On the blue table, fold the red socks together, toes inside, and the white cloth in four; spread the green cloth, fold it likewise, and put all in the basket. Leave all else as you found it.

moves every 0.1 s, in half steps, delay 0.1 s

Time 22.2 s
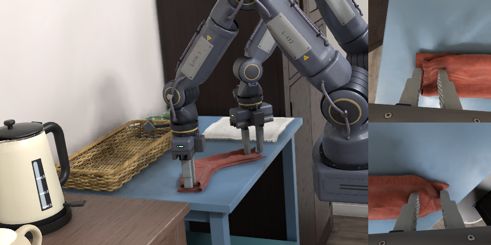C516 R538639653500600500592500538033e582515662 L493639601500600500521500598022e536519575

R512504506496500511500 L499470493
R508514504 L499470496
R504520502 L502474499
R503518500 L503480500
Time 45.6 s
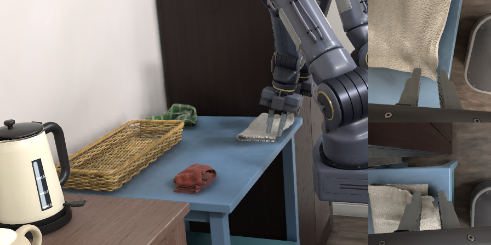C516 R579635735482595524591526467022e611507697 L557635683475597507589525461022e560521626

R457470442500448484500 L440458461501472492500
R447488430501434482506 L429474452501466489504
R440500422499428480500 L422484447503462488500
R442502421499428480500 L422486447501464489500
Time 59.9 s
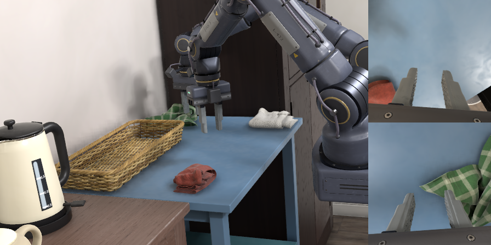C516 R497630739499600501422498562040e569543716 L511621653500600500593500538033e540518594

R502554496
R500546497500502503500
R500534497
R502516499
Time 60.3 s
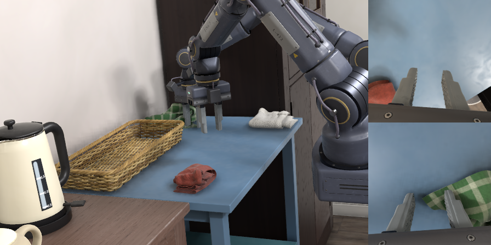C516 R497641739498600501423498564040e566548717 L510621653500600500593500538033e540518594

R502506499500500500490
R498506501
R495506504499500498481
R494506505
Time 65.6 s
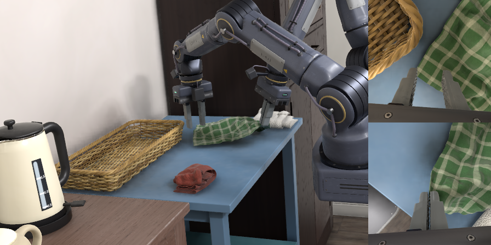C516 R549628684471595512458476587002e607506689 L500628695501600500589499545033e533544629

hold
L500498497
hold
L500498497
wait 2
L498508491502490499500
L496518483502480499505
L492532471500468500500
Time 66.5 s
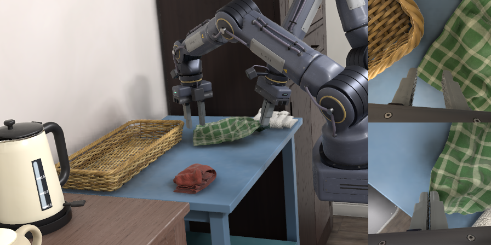C516 R549628684471595512458476587002e607506689 L500628695501600501588498547033e532543628

L494540467500462500500
L495544471500466500500
L498542481500478500500
L498536491500490500500
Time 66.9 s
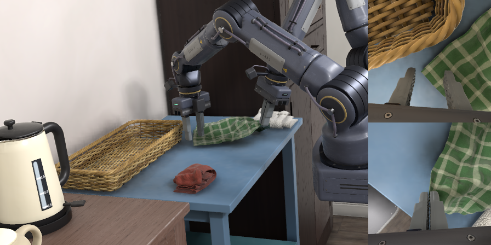C516 R549628684471595512458476587002e607506689 L498637689501600501574498568038e531544627

L500526497
L502514499
L503506498500500500492
L506504501
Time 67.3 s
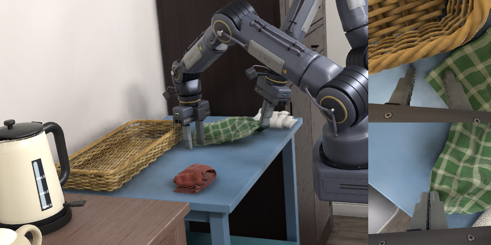C516 R549628684471595512458476587002e607506689 L498642688501600501572498570038e530545627

L508504504500500500483
L512504506e497506502
L511506504498502501490
L512506506
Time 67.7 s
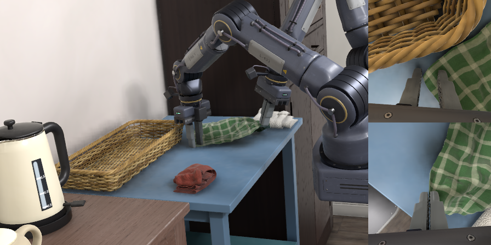C516 R549628684471595512458476587002e607506689 L499642689501600502572498570021e530545627

L508506504500500500494
L509506505500500500494
L507506502
hold
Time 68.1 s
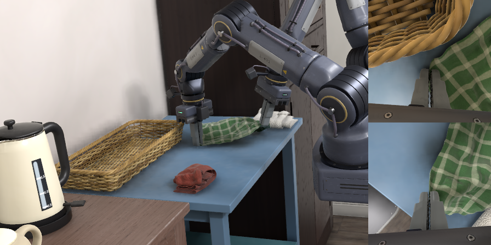C516 R549628684471595512458476587002e606506689 L500641690501600502572498570003e531545628

L506506501499500498495
hold
hold
L504504499
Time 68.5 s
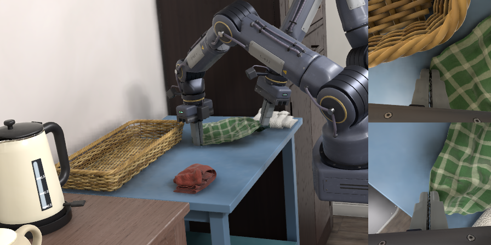C516 R549628684471595512458476587002e606506689 L500641691501600501572498570002e531546628

L504502499
L505490496
L505476493
L502456493500502503500
L503448490
L501450492498500501500
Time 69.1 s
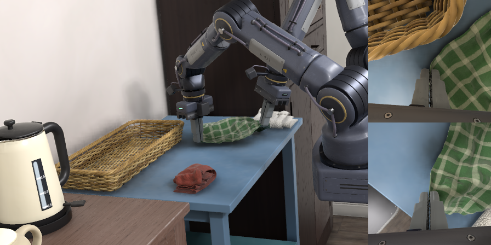C516 R549628684471595512458476588002e607506689 L501637690501600501572499569002e532543627

L501464492
L500480497
hold
hold
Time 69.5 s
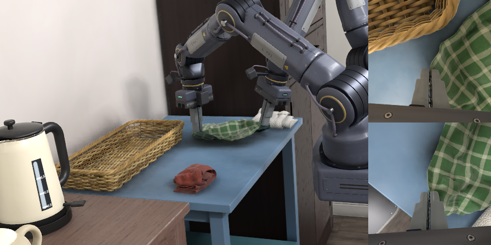C516 R549628684471595512458476587002e607506689 L501630689501600500572499569002e533539625

hold
R505482503500502500500 L505482506502502503500
R510464510499504498500 L511460517505506506500
R515438516496506495500 L519434533509512508500
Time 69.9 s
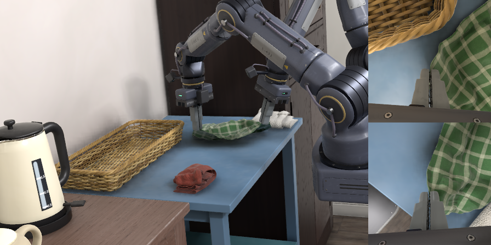C516 R550624685471595513459476588002e611506692 L501626690499600502573500568002e535537625

R520424522495506494500 L524418543512516508500
R523410525495508494500 L524406550513518510500
R524410524495508494500 L526404548513516510500
R522410524495508494500 L526402551513516510500
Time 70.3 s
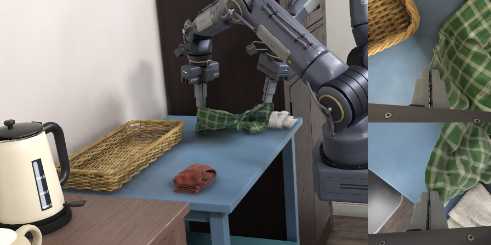C516 R554610689475596511462480591002e626506697 L505611699493599510580499560002e539532624

R521410527494510492500 L524404550513518510500
R522408528495510491500 L526402551514518512500
R523406525497510492500 L526402551514518512500
R523408525497508492500 L526404548514518512500
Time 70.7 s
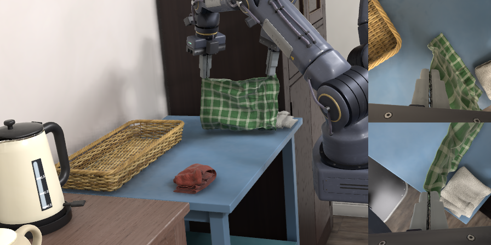C516 R559589696481598508468486594002e644508700 L511588711487597521587501549002e546528625

R519416521497508492500 L522412544513518510500
R504452492499508493500 L506446511508516504500
R486490457505508491500 L487486474502514496500
R472532433508506491500 L470530440497508490500
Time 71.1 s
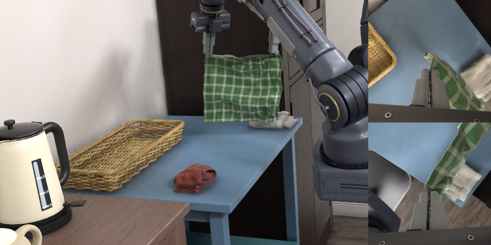C516 R560578695487599508473488595002e644508700 L513577715487595528592501538002e547526624

R466556422511504494500 L463554425493504485500
R466568419512502496500 L464568419490502485500
R465568421510502497500 L465568421490502485500
R465568421510502497500 L464568419490502485500
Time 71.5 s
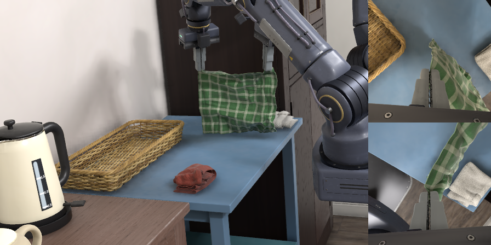C516 R554589681491598516474483595002e631506698 L506588701496597524593494537002e541526617

R465568421509502495500 L464568419492502486500
R466566422509500495500e399504440 L464568419493502488500
R466564425508500497500 L464564423495500491500
R467562427507500499500 L466564425501500494500
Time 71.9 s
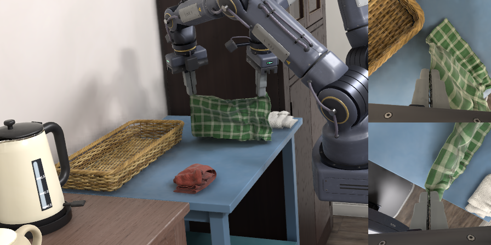C516 R546603666495597523474477594002e609505688 L498602685506598519592487536002e533527608

R467562429506502498500 L467562429505500496500
R468562428506502498500 L467564427506500498500
R468562428504500499500 L467562429506500498500
R469560430504500499500 L468562428506500498500
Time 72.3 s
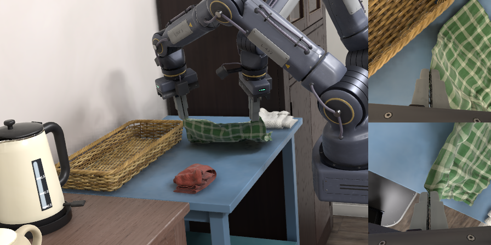C516 R539616651497596527475473593002e591510673 L491616670509597522592484536002e528529599

R468560431506500498500 L467562429506500498500
R468560431506502498500 L467562429506500498500
R470558434504500499500 L470558434505502496500
R475552443503500500500 L476552445503500498500
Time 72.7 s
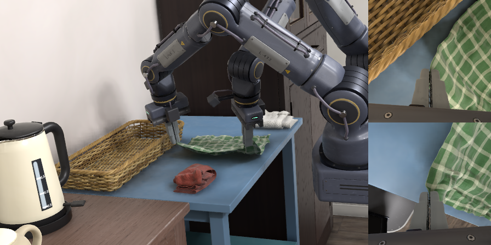C516 R532629636499595532475469592002e578519658 L484629655511596526592480535002e522533589

R481544457502500499500 L481544457504500499500
R485534468502500499500 L484536467
R490528475 L489530473
R495516484 L494516487
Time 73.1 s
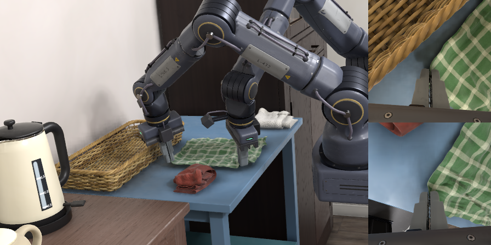C516 R528639627500594534474467591002e570530647 L479639646512595528591479534002e517539582

hold
hold
L503498500
hold
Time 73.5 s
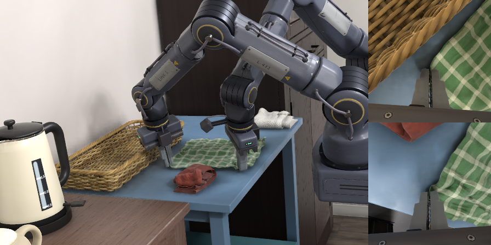C516 R527639626500594533474468591002e569531646 L479639645512595528591479534002e517539582

hold
hold
L502498503
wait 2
L503498500
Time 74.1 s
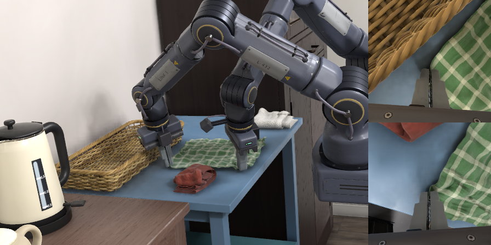C516 R527639626500594533474468591002e569531646 L479639645512595528591479534002e517539582

hold
R501498502500500500524 L503498500500500500524
hold
hold
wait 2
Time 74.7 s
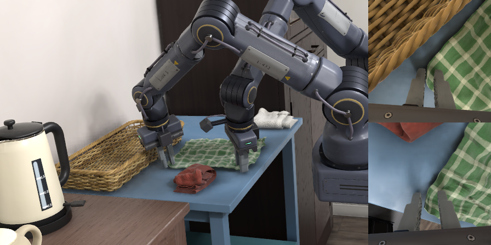C516 R527639626500594533474468591026e569531646 L479639645512595528591479534025e517539582

hold
R503490495 L497490500
R506476485 L488474494
R508464481497510505500 L484462492498488501500
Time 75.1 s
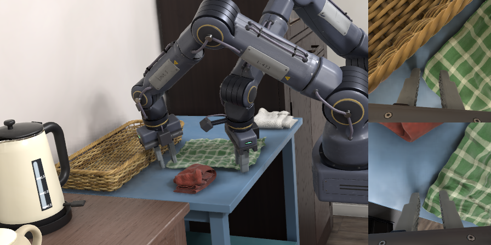C516 R528637625500594533474468591026e570530646 L478637645512595528591479534026e517538582

R504462486489528512500 L491460492492468503500
R498470491480544516500 L501470494485448504503
R497484492477552519500 L502484496482436507500
R497494492475554520503 L501494494482432507500
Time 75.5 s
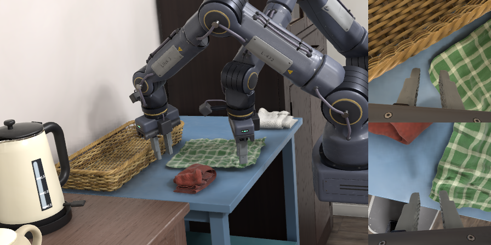C516 R527632622498597522503478597026e574525649 L476632643501598522576485563026e524531586

R498496491475554520500 L502496493482434507500
R498498494477546519500 L502496493484442505500
R498498494483534514500 L502498496488456504500
R500498497489522509500 L500498497491472502500e507498522
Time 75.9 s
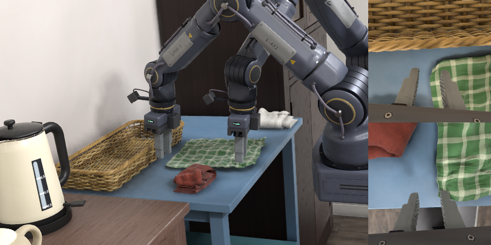C516 R527632621491599510534494594029e577521651 L476631642491599510548495588029e529527594

R502498499 L502498499496488501500
hold
hold
hold
R502510512500496500500 L504510505500496500500
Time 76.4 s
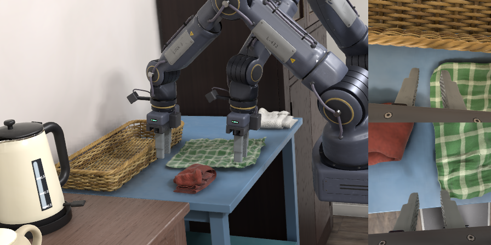C516 R526631620489599507540498592029e579520652 L476631642490599507540498592029e530526597

R500522523499492498500 L506522508500492500500
R501536527499490498500 L507536509498492501500
R503542523500492500500 L508540507498494501500
R503540513 L505538503500496500500
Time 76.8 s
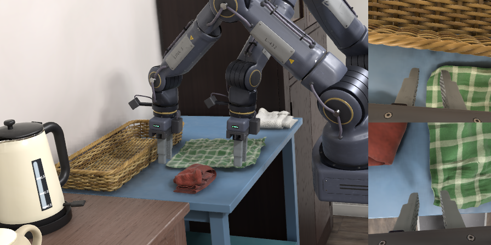C516 R526638625490599506535498594029e575522653 L477638643489599506535498594029e529529600

R502530506500498500500 L504530502
R501516502 L503516500
R501506502500500500491 L503504500500500500492
R504506505 L504504505
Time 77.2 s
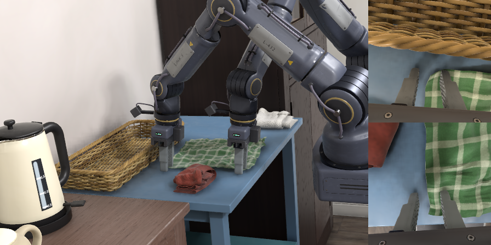C516 R526641625490599506534498594029e574524653 L477641643489599506535498594029e527530602

R505506509498500501483 L505504509500500500483
R506506513 L507504512
R506506511498500501481 L507504512498500501475
R507506509 L505506506
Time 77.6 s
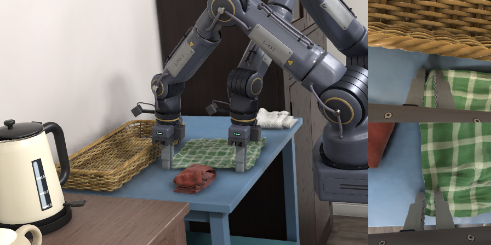C516 R527641627489599506534498594006e574523653 L478641646489599507534497594005e527531602

R505506506 L505506503
R505506506
L504506502
hold
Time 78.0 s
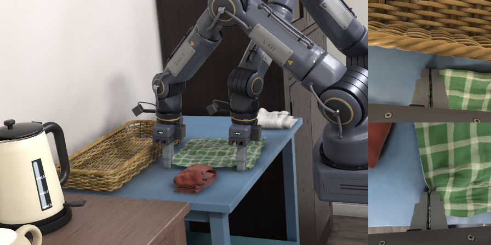C516 R527641628489599505534499594002e574523654 L478641646489599506534498594002e528531603

hold
L504504502
R504502505 L504500502
R506486511497500500500 L506486508496500501500
R507468518492500503500 L511466514492500503500
R507446525487500506500 L514442524487500506500
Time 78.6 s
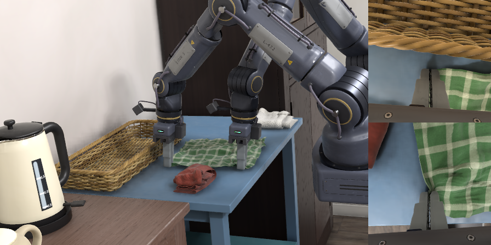C516 R527639630488599503534501594002e576521658 L479639647488599503534501594002e530529605

R511434532482498507500 L521428532482498507500
R516432549482500507500 L524430550481498508500
R523438564482500507500 L528436564482500507500
R528446577482500507500 L534444581482500507500
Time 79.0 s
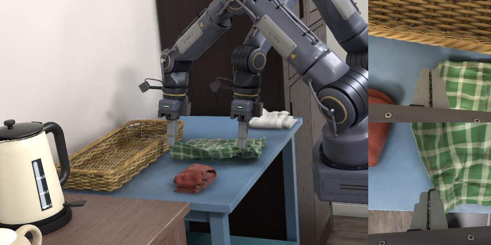C516 R529627637484598493533512594002e583514670 L482626655484598493533512593002e537526611

R533458586484500505500 L534454588484500505500
R535478589487500506500 L536478594485500507500
R535496589487500506500 L536498597487502506500
R535520585490502503500 L535522589491502505500
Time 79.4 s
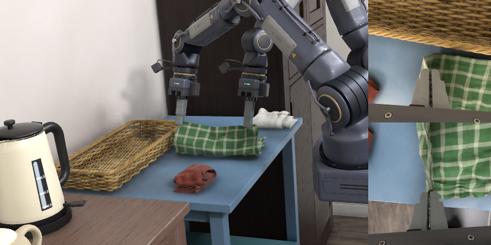C516 R537620657480596480532526591002e599509693 L490619676480596480533526591002e544532629

R532536579492502503500 L530538583492502503500
R530546573494502502500 L528550577
R526548564 L525552570497502502500
R522548547 L519550549498500501500
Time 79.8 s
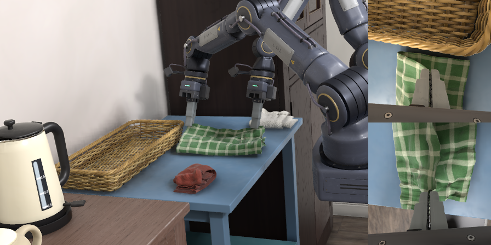C516 R542629673478595476533530590002e602512704 L496628692478595476533530589002e547546642

R518548532500500500500 L512548534498500501500
R511542520 L506542521
R508534514 L505536516
R505520506500502500500 L503522508
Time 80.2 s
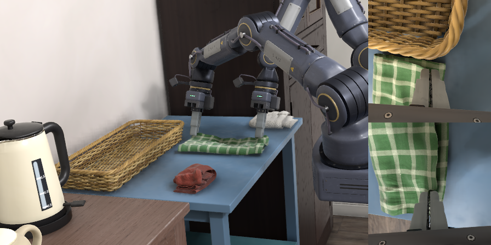C516 R545637678478594476533531589002e598515708 L497637698477594476533531589002e547554647

hold
L500498497
hold
R502498499
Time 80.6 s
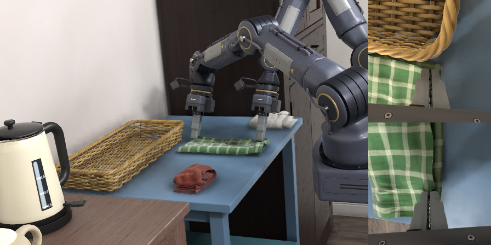C516 R545639679478594476533531589002e596516708 L497639699477594476533531589002e547557648

hold
hold
L501498494
hold
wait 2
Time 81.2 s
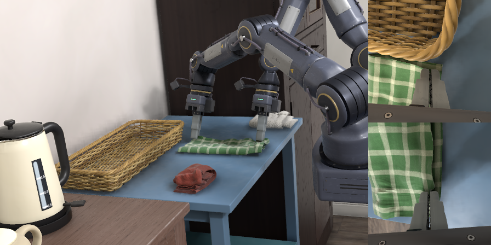C516 R545639679478594476533531589002e596516708 L497639698477594476533531589002e547556648

R500500497500500500520 L500498497500502500520
hold
L500498497500500500500
hold
hold
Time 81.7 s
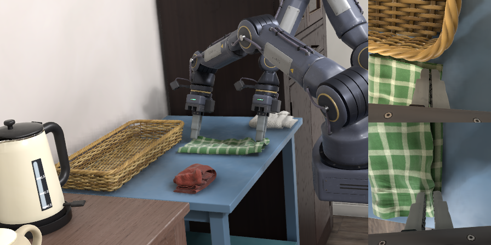C516 R545639679478595476533531589017e596516708 L497639698477594476534531589004e547556648

hold
R502496499 L502496499
R504482505 L504482505
R506466511501496502500 L509466508500502500500
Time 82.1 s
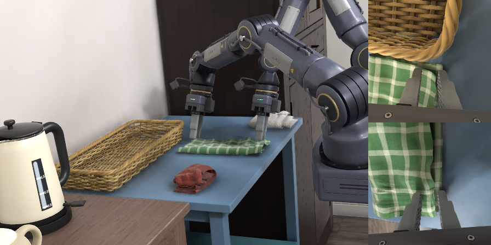C516 R545638679478594476533531589022e598516709 L497638699477594476533531589022e547556648

R506456508504484505500 L515454490503518498500
R504456499506468508500 L521452465508536497500
R502470493510452510500 L525464442511552494500
R504488492512442511500 L531482429511562491500
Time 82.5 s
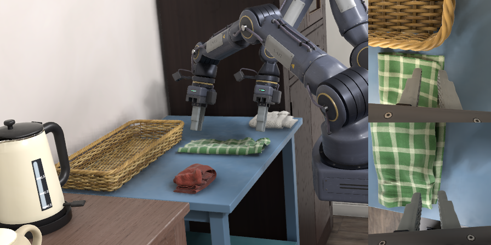C516 R546630680478594475518529594022e606513710 L500630695475595483548528583022e549540640

R502498493512436511500 L534494424513568490500
R502498493513436513500 L537496422513570490500
R502498493514434512500 L539494420513572490500
R505500491514434512500 L539494420513572490500
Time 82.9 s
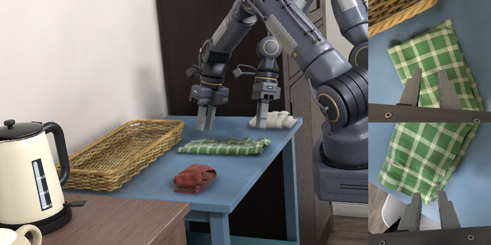C516 R546629679481595474479522595022e606515712 L506628683477597500579518558022e547526624

R504500492513434513500 L540494422513572490500
R504500492513436513505 L543496425511572491505
R501500492513438513500 L560502434511568491500
R500500490513440513509 L580506446511566491509
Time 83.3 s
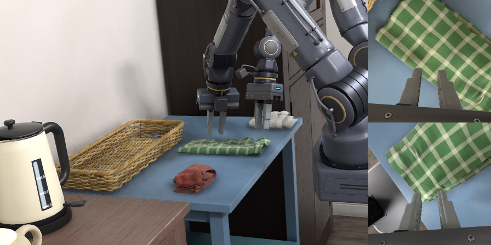C516 R547630678484596475437510577022e605516715 L514627668488598518599510513022e541519601

R498502488510448510500 L591510463508558491500
R497504490509456508500 L591512476507548492511
R497504492506468508500 L576512486506534495500
R498502494504478505500 L558508489505524496500
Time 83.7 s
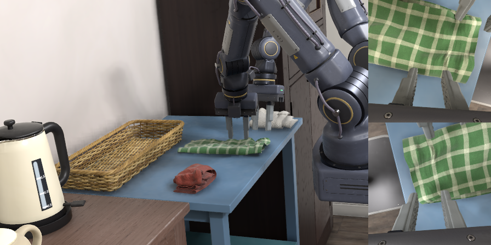C516 R547630676486596477413499548031e603518716 L531629659503596527596505473033e538518588

R502500496501490502500 L532502495503512498500
R502498499501496502503
R502498499 L502500499
hold
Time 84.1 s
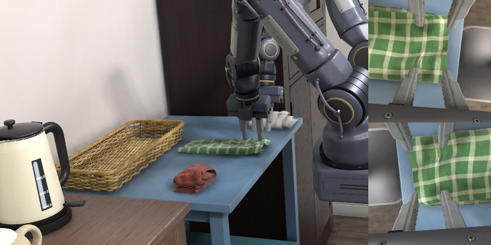C516 R546631675486596477408496539031e602519717 L539630658508595529593504462033e538518587

hold
hold
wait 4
L501498502
hold
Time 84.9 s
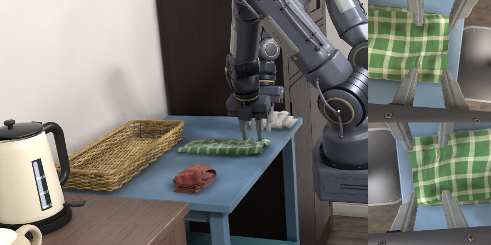C516 R546631675486596477408496539034e602519716 L539630658508595529593504462033e538518587

hold
hold
R507512492 L509512493
R513524487500500497500 L516526488499500498503
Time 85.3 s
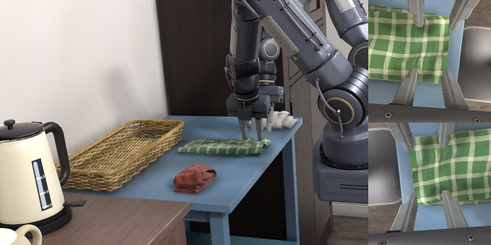C516 R546631675486596477408496539034e602519716 L539630658508595529593504462033e538518587

R513536484 L517538486
R511542488 L514542489
R507538492 L509538493
R505528496 L505530496
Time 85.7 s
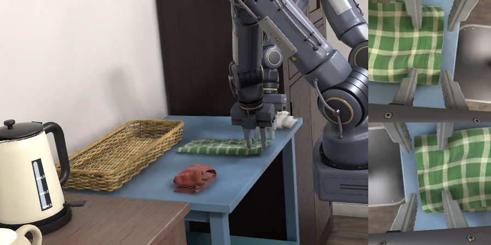C516 R548637673487597477408497539034e596521716 L542637656509596528593503462033e536520591

R503516498 L502516499
R502506499500500500490 L502506499498500501491
R497506502 L496506501
R491506505500500500478 L490506503500498500476
